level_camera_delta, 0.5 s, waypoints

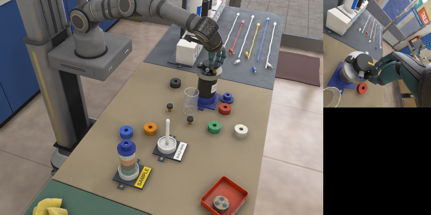R 210 628 962, 0 100 0, 70 0 72, 20, tips 12 21 105, 18 54 106, 3 54 106. Base. Camera 830, 1 66 75, 100 -1 0

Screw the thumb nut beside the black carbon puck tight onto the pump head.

R500500500500589500482t501514497i500489497m500498499 B500501500
